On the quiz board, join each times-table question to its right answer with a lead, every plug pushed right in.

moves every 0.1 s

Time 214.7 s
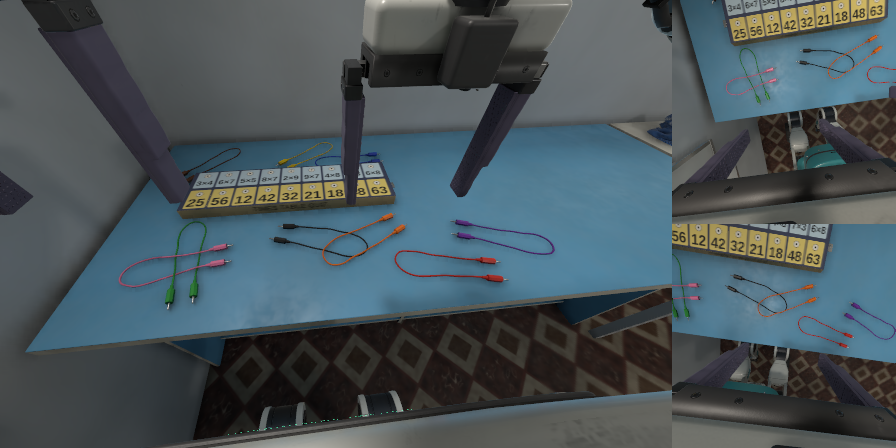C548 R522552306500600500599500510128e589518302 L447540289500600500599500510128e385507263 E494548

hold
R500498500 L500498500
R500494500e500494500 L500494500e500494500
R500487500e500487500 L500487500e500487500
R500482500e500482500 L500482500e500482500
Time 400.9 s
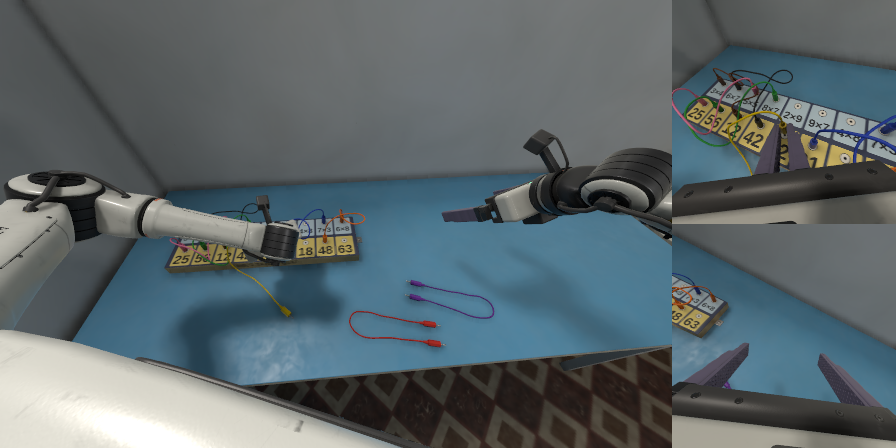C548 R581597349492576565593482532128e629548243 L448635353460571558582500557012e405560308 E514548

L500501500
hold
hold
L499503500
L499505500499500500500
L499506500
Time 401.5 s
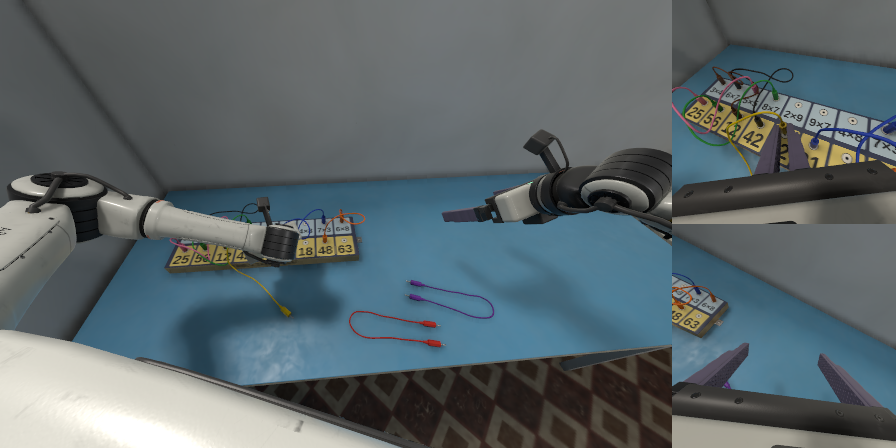C548 R581597349492576565593482532128e629548243 L447636353460571558582500557012e405560308 E514548

L500505500
L500506499
L500506499
L500505499
L500504499
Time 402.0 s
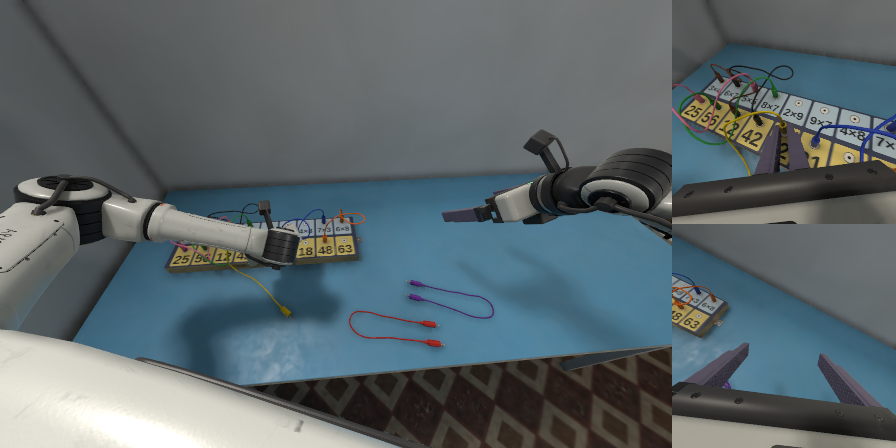C548 R581597349492576565593482532128e628548243 L447638354460570558582500557012e406561308 E514548

hold
hold
L500506498
L500509497498500500500
L500511496
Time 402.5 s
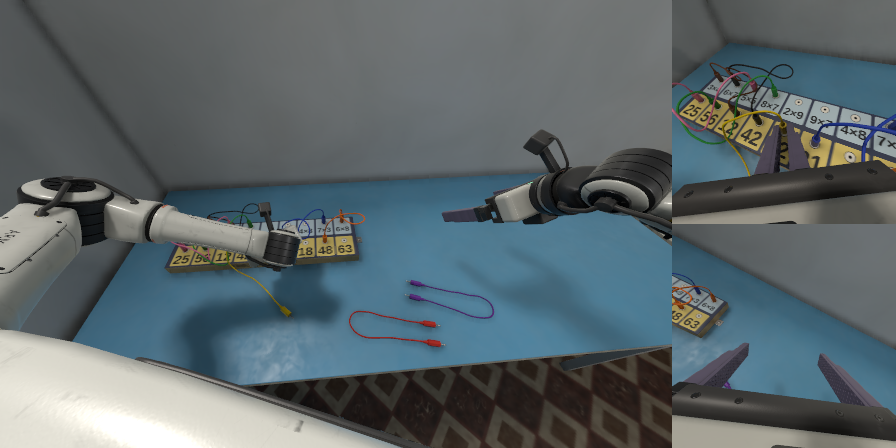C548 R581597349492576565593482532128e628548243 L447639354460570559582500557012e406562308 E514548

L500512494
L499513494496501499500
L499511494
L499510494
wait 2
L500505497497500500500
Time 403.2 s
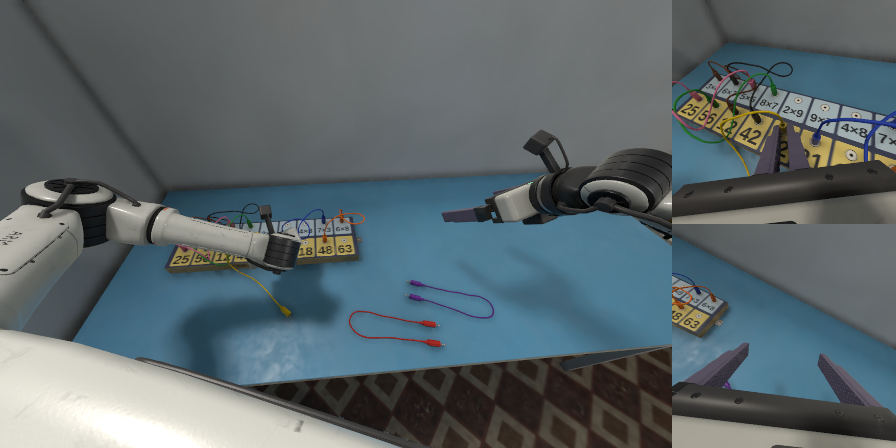C548 R581597349492576565593482532128e628548243 L447640353460570559583500556012e406562308 E514548

L500500499499500500518
L500499500
hold
L500499500500500500500
hold
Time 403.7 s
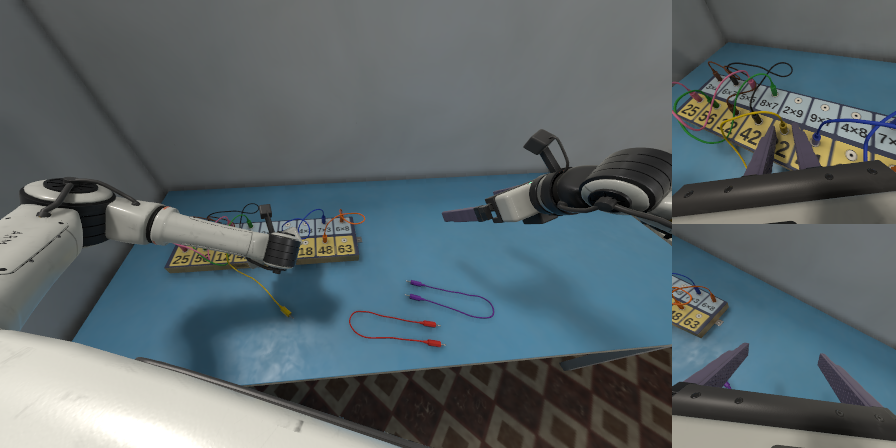C548 R581597349492576565593482532128e629548243 L448640353460570559583500556030e406562308 E514548

hold
L501499498
L504489494499500499500
L507477488498500497500
L512469479493500491500
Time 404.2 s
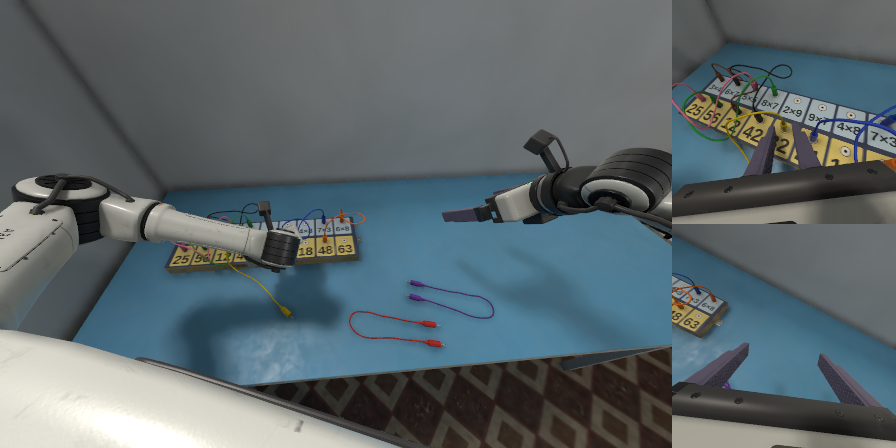C548 R581597349492576565593482532128e629548243 L449635350462572558583499556030e405560308 E514548

L515466471488499485500
L516472469484499481500
L514483470482499480500
L513491472481498479500
L512495474480498479497
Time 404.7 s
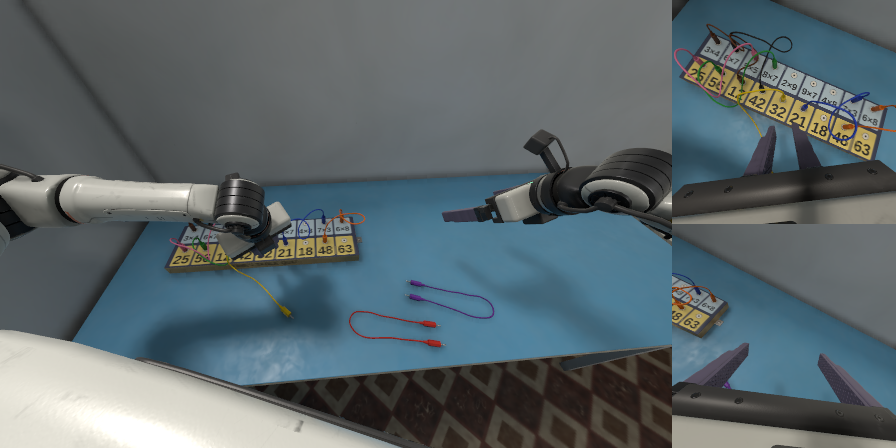C548 R581597349492576565593482532128e629548243 L457623334490594533580488559030e390551300 E514548

L511498476479498480500
L511501477479497480497
L510504477479497480500
L509506477479498480500
L509508478478498481500
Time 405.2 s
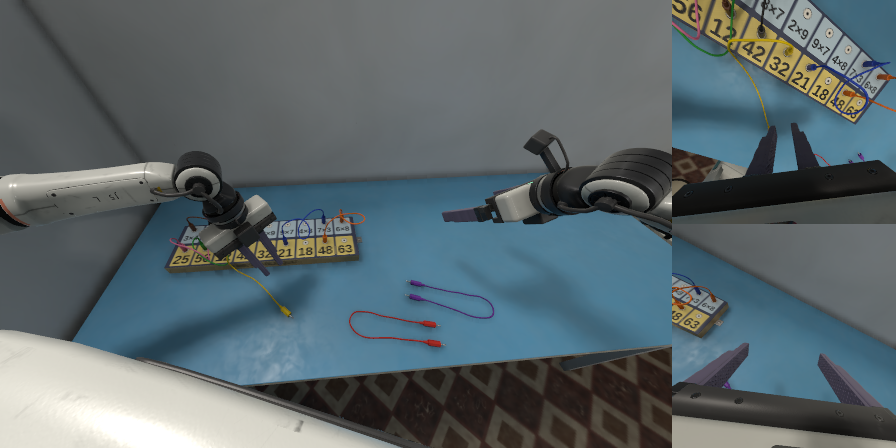C548 R581597349492576565593482532128e629548243 L463623321525597495571485568027e380550289 E514548

L509510480478498482500
L508513480478498483500
L508516480477499483500e503511501
L508520480477499484500
L508524482478499485500
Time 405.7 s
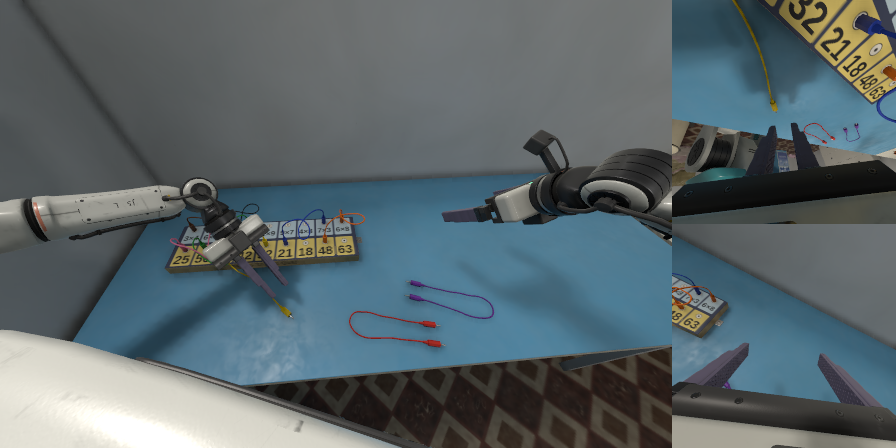C548 R581597349492576565593482532128e629548243 L467632310554573459565494576027e381557288 E514548

L505527485483500488500
L503525491490500493500
L502515495495500497500
L501506498
hold
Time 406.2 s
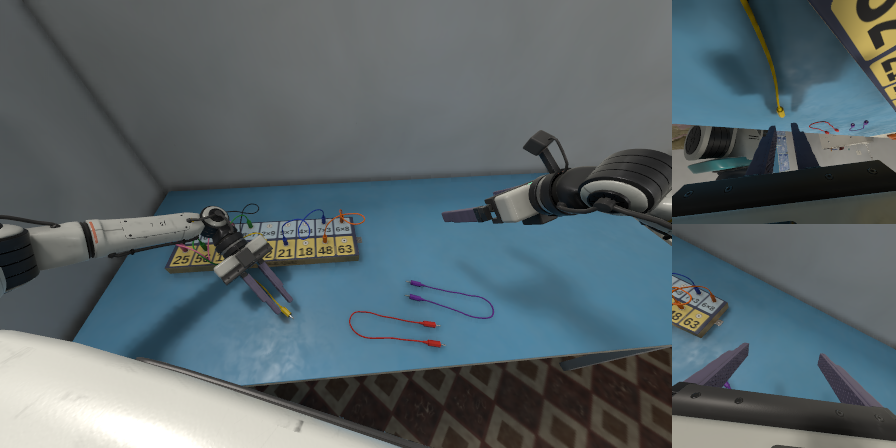C548 R581598349492576565593482532128e629548243 L469642306563556447565500576027e386566291 E514548

hold
hold
hold
hold
L499510500501499501500
L499519499501497501500
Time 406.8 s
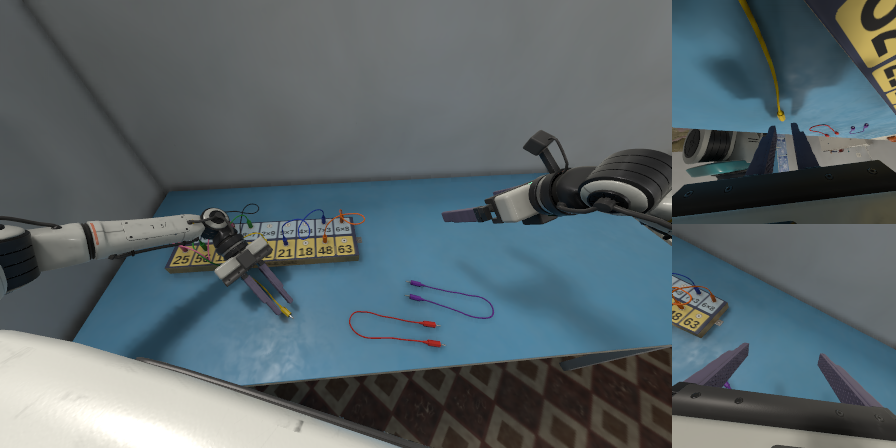C548 R581597349492576565593482532128e628548243 L469645306563558448564500577027e386566291 E514548

L500518499
L500512500
L500506500
L500502500
hold
L500500500500500500473
hold
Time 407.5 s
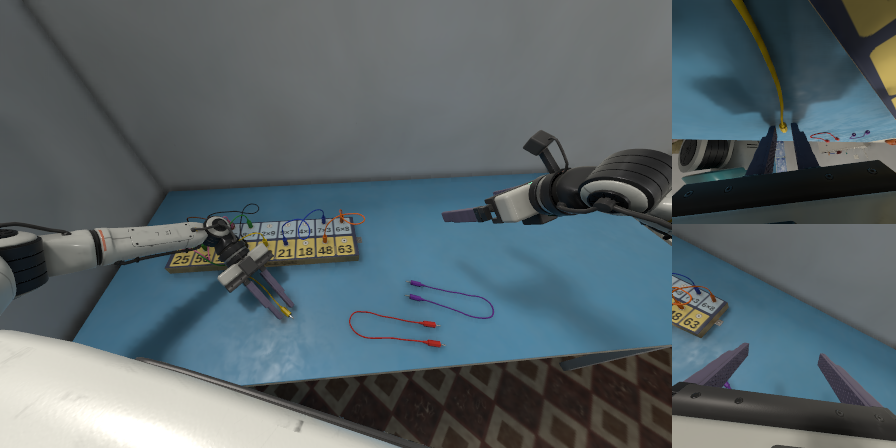C548 R581597349492576565593482532128e629548243 L469649305564558449563500578027e387569290 E514548

hold
hold
hold
hold
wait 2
L500487502498498502500
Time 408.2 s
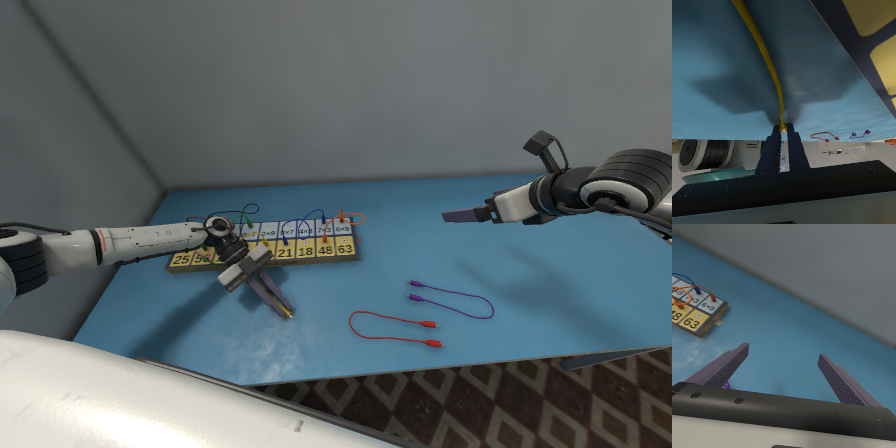C548 R581597349492576565593482532128e629548243 L469649305564558449563500578012e387569290 E514548

L500473506496494504500
L501462513491488510500
L502457519485481515500
L502458523482477517500
L502463524481475518500
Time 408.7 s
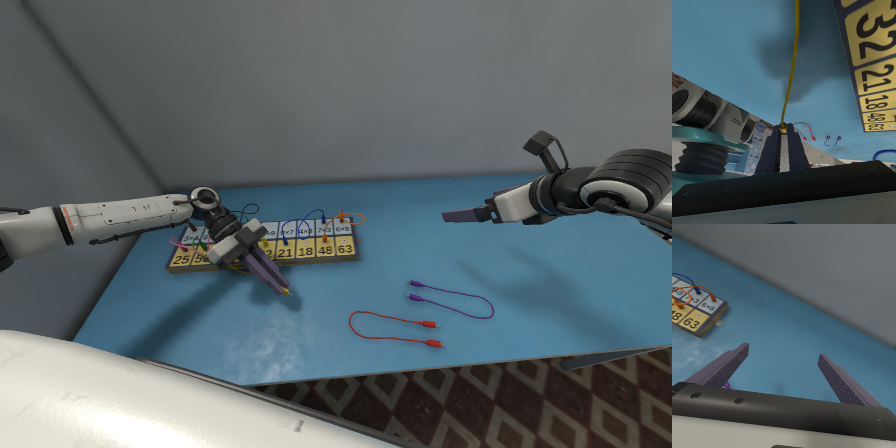C548 R581598349492576565593482532128e628548243 L469630313564562454536528589012e383559290 E514548

L502467526480473518500e500482506
L503470526479472518500e502483507
L502473527479471518500e503485507
L502475527479470517500
L503477527479469516500
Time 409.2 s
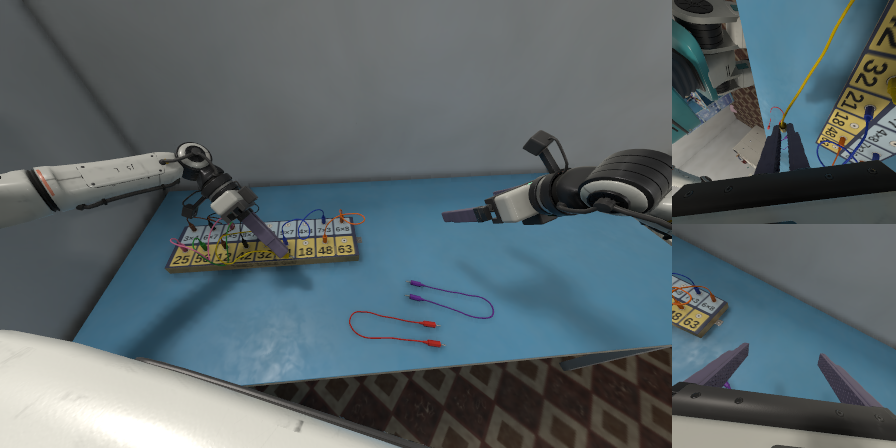C548 R581598349492576565593482532128e629548243 L470613328564568464474563573012e384550294 E514548

L503479528479468516500
L502481528478467516500
L502483528478467515500
L502485529478466514500
L503488529478465513500
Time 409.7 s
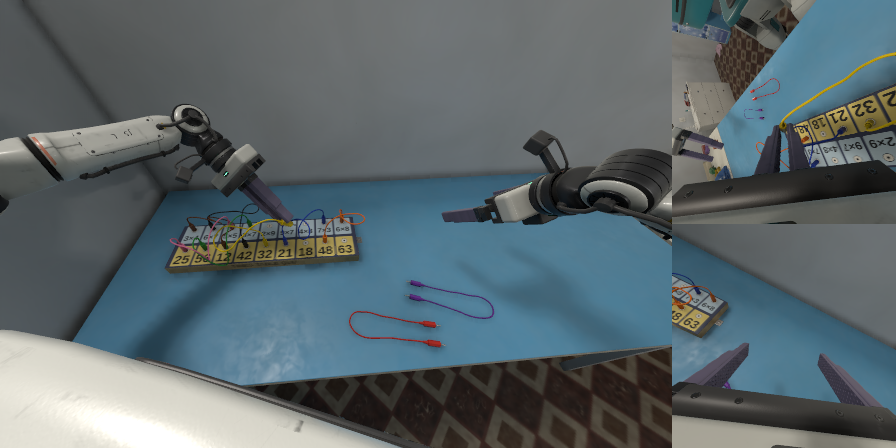C548 R581597349492576565593482532128e629548243 L472603344563573474427567511012e388545299 E514548

L503491529479464512500
L503494529479463512500e510488510
Re500500500 L502498530478463511500e513488510
L502502530478462509500
L502509530479461508500
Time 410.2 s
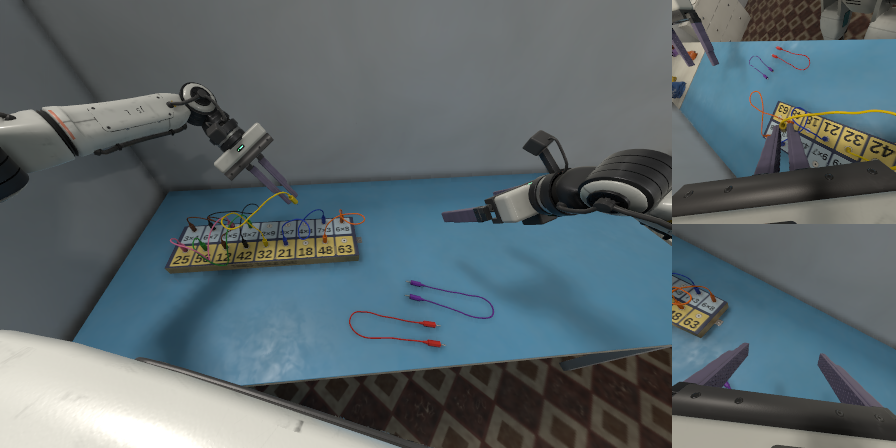C548 R581598349492576565593482532128e628548243 L473601360561578486435539435012e395539305 E514548

L502517530479461508500
L503530529480463506500
L503543527482466505500
L501553520487473503500
L500557513492482502500
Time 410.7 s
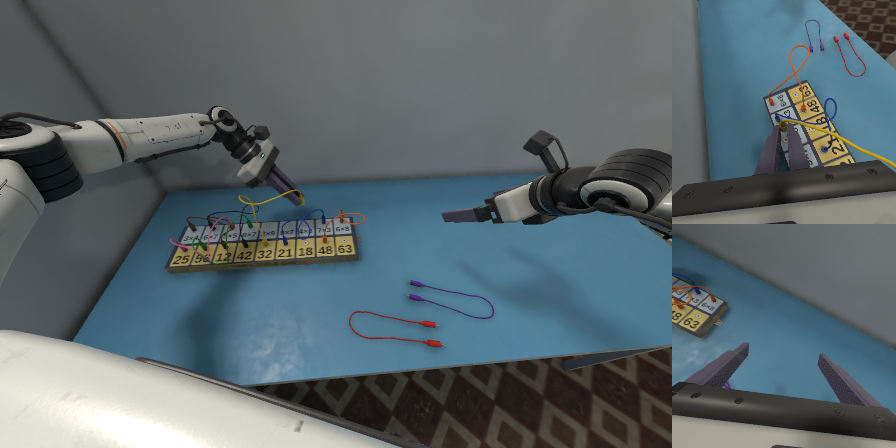C548 R581597349492576565593482532128e628548243 L474619375558581496488504401012e405545311 E514548

L500549507496490501500
L500536503498496501500
L500519501
L500507500
L500502500
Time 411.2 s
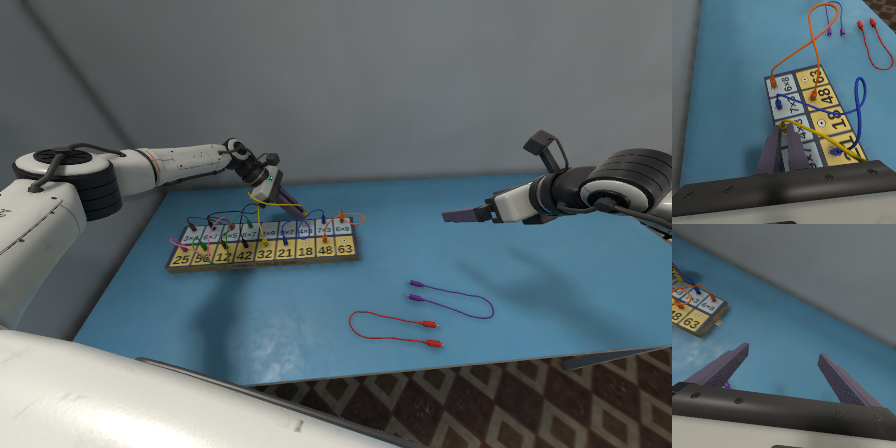C548 R581597349492576565593482532128e629548243 L474636377558582498497500400012e411553312 E514548

L500501499500500500500
hold
hold
hold
hold
L500502500
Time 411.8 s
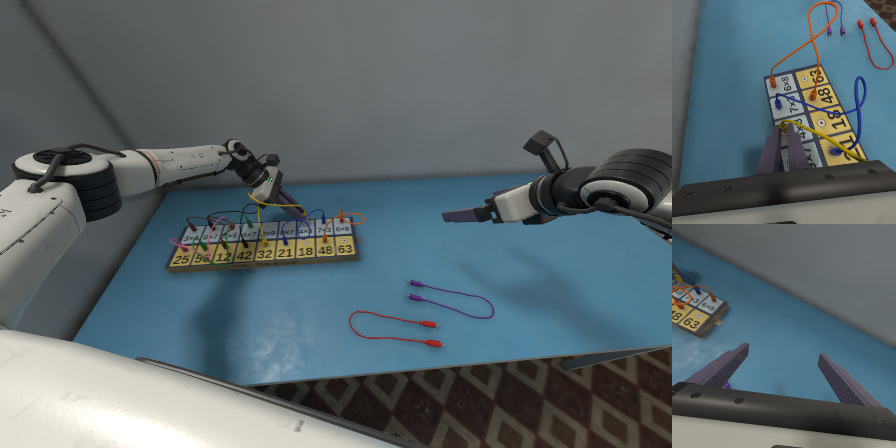C548 R581597349492576565593482532128e629548243 L474636377558582498497500400012e411554312 E514548

L500504500
L500505500
L500505500501499500500
L499506500
L499507499500500500500
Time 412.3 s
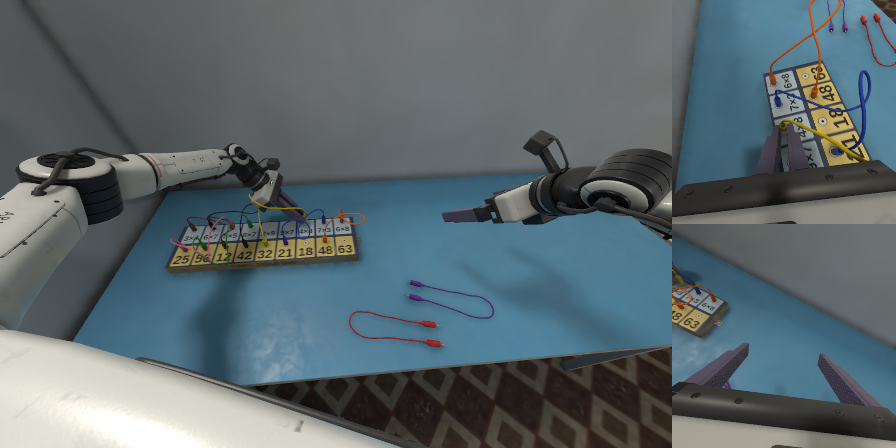C548 R581597349492576565593482532128e629548243 L474639377558581499498501400012e411555312 E514548

hold
L500504499
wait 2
L499508498
L498512497499500501500
L497513496
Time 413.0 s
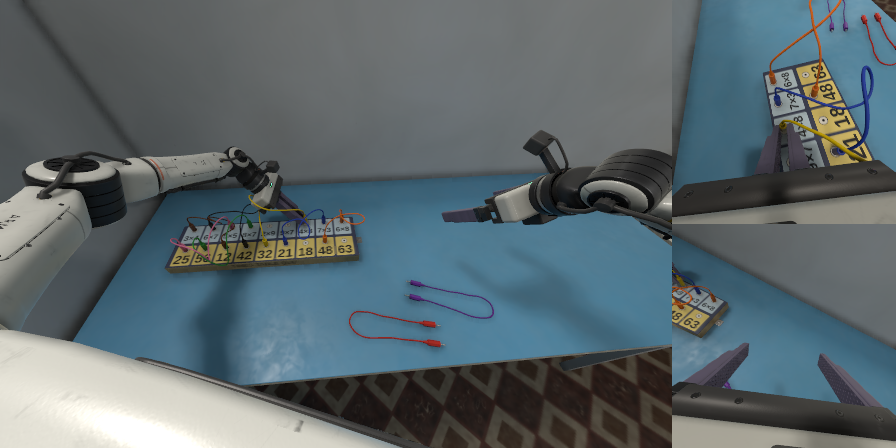C548 R581597349492576565593482532128e628548243 L474640377559581499498501400012e411556312 E514548

L497514495498501503500
L496514495
L496515494
hold
hold
hold
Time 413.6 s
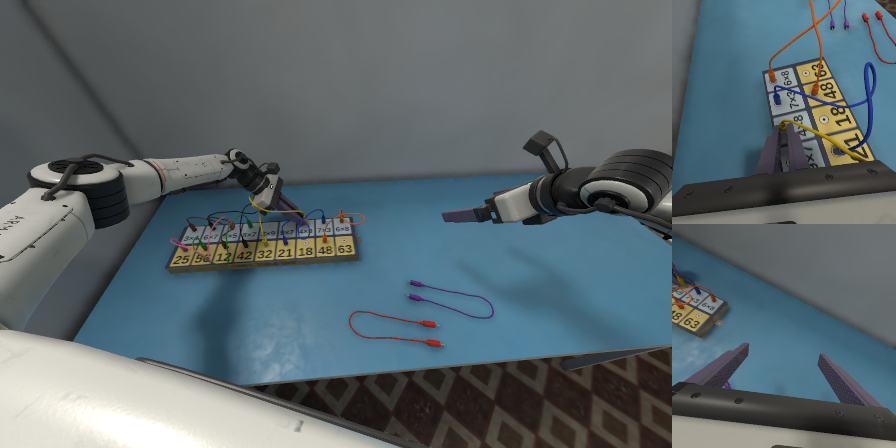C548 R581597349492576565593482532128e628548243 L474641377559581499498501400012e412557312 E514548

L498506497499501501500
L500500499500500500518
L500499500
hold
L500499500
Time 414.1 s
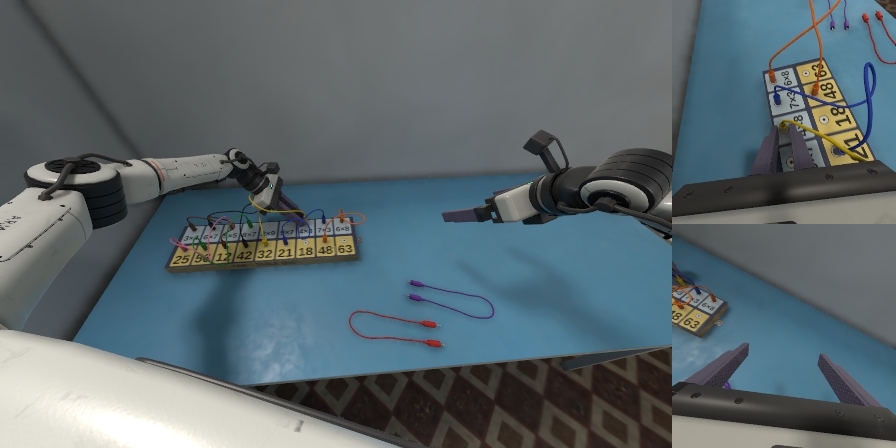C548 R581597349492576565593482532128e628548243 L474641377559581500498501400029e411557312 E514548

hold
hold
L499498500
L494487502
L488474503501502499500
L484457501505507499500e481475495
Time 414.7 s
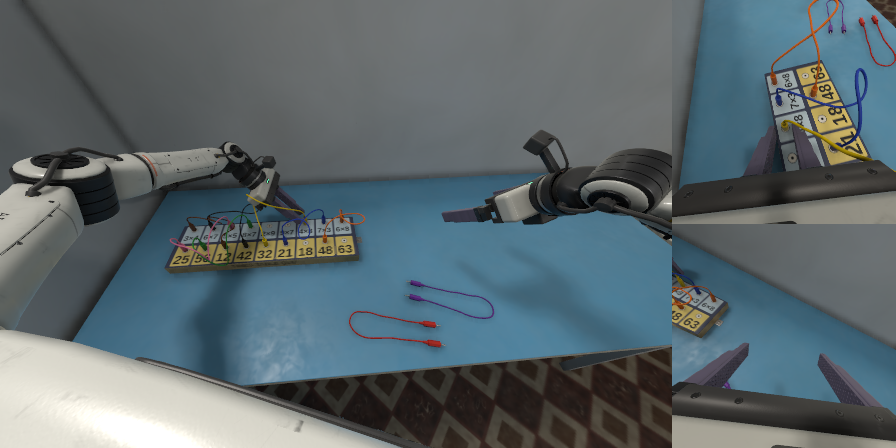C548 R581597349492576565593482532128e628548243 L471635377559581499497501400030e409554311 E514548

L485446494509514498500
L497446483516523497500
L509439473521530495500
L519442463524535496500
L531479457524537497497
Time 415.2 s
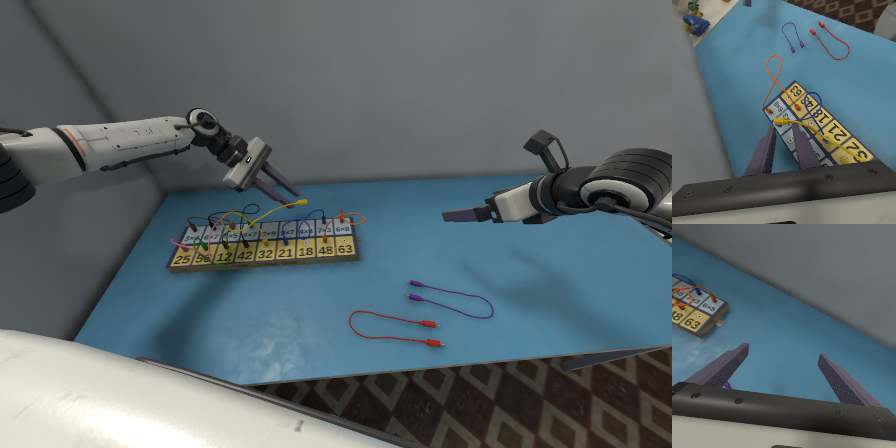C548 R581597349492576565593482532128e629548244 L473610367564577500457536417030e393543304 E514548

L539494459525537495500
L542498457526535494500
L543501456526533494500
L544504458526531493500
L545508459527530493500e506509504
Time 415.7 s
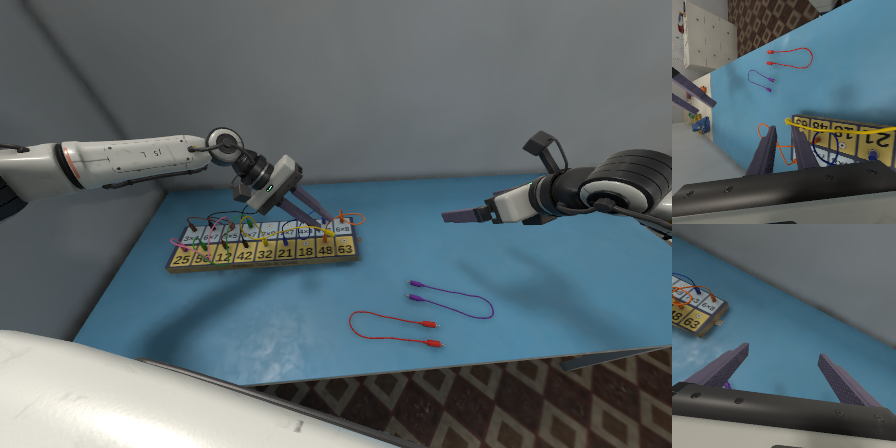C548 R581598349492576565593482532128e628548243 L496609343569572494428568485027e391546301 E514548

L545510459527529493500e510509507
L545512459526528493500e515511510
L544514459526527493500e520513512
L544516459527527493500e523514513
L545517460527526492500e528514514
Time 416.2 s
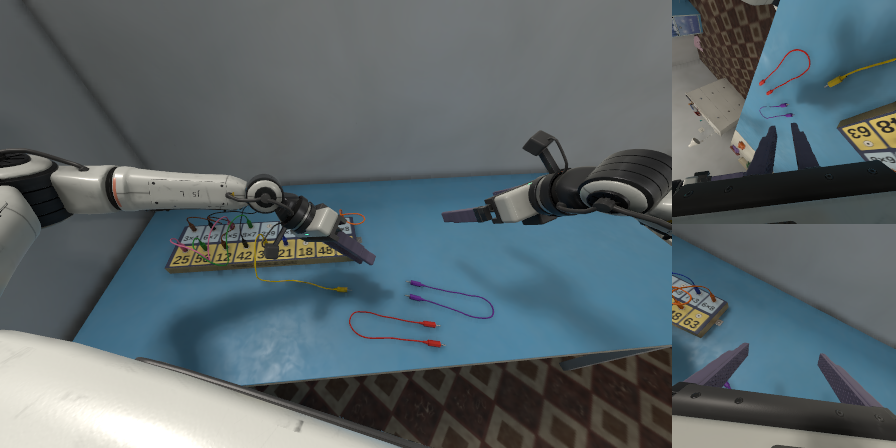C548 R581598349492576565593482532128e629548243 L521616320574567491449564557027e401552307 E514548

L545519461526524492500
L544520463526523493500
L543523463526522493500
L542525464525521493500
L541528465525520493500
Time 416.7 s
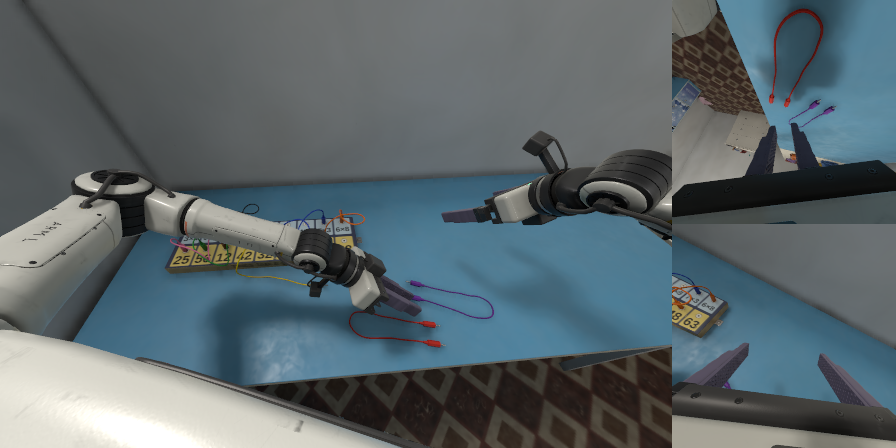C548 R581598349492576565593482532128e628548243 L545628299579561489491529595027e421564313 E514548

L539530468524519493500
L530530476518514495500
L518526486511508497500
L508517495505503499500
L502507499
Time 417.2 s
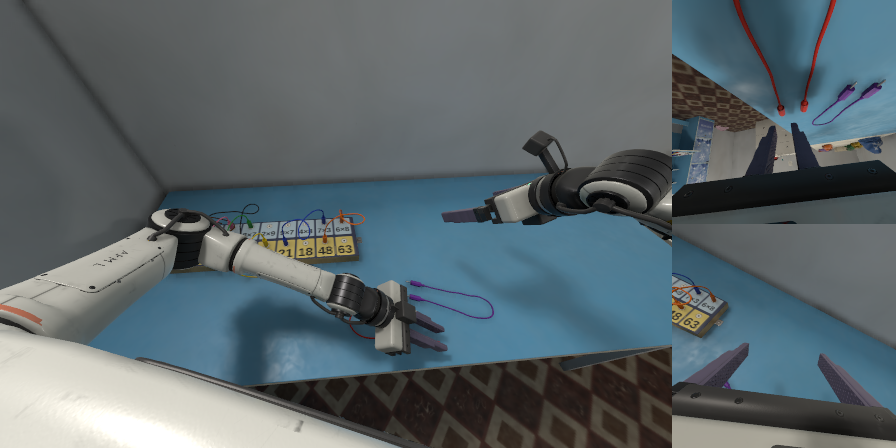C548 R581598349492576565593482532128e629548243 L559642287581558487516500599027e435579309 E514548

hold
L499501501
hold
hold
hold
L496488505498498500500e496490505
